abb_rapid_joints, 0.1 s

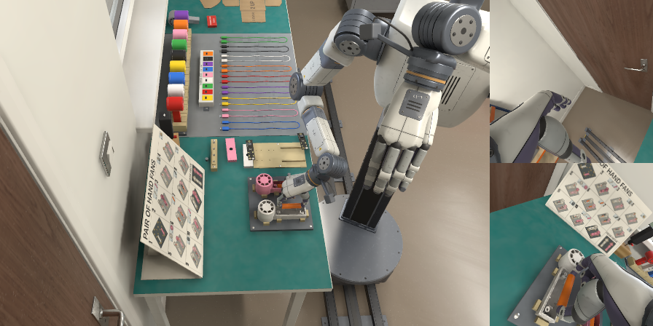R joints -16 23 -30 115 -25 -94 97, 322 -254 72, 0 0 -100, 46 -89 0, 40, tips 15 9 125, 15 84 125, 6 45 63, -10 43 56, -22 42 51. L joints 126 -3 -83 50 -95 95 -128, 598 -68 757, 0 0 -100, -100 0 0, 96, tips 15 12 123, 21 -106 124, 4 -106 125, -13 -107 122, -28 -104 102. Torso joints 862. Base. Camera 1110 -102 1342, -55 -23 -80, -41 91 2
T_ROB_R: MoveAbsJ [-16.1,23.2,-29.7,114.7,-25.5,-94.2,97.2], vmax, fine, tool0;
T_ROB_R: g_MoveTo 40.4;
T_ROB_R: Set_thumb [15.4,8.9,124.6];
T_ROB_R: Set_index [15.4,83.5,125.2];
T_ROB_R: Set_middle [6.2,45.1,63.0];
T_ROB_R: Set_ring [-10.0,43.1,55.8];
T_ROB_R: Set_little [-21.8,41.8,50.7];
T_ROB_L: MoveAbsJ [126.4,-3.0,-82.9,49.7,-95.1,95.1,-127.6], vmax, fine, tool0;
T_ROB_L: g_MoveTo 96.0;
T_ROB_L: Set_thumb [15.0,12.0,123.1];
T_ROB_L: Set_index [21.1,-105.7,124.2];
T_ROB_L: Set_middle [4.0,-106.2,125.3];
T_ROB_L: Set_ring [-12.6,-106.9,121.5];
T_ROB_L: Set_little [-28.2,-104.4,102.2];
Set_torso [861.6];
Set_base [0.0,0.0,0.0];

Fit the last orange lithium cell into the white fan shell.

T_ROB_R: MoveAbsJ [-15.3,22.6,-29.9,113.3,-25.7,-93.4,97.5], vmax, fine, tool0;
T_ROB_R: g_MoveTo 25.5;
T_ROB_R: Set_thumb [16.0,20.6,123.4];
T_ROB_R: Set_index [16.2,72.3,124.4];
T_ROB_R: Set_middle [6.2,45.1,62.9];
T_ROB_R: Set_ring [-10.1,43.3,55.7];
T_ROB_R: Set_little [-21.3,41.4,51.0];
T_ROB_L: MoveAbsJ [126.4,-2.9,-82.9,49.9,-95.1,95.1,-127.4], vmax, fine, tool0;
Set_base [-0.1,-0.1,0.0];
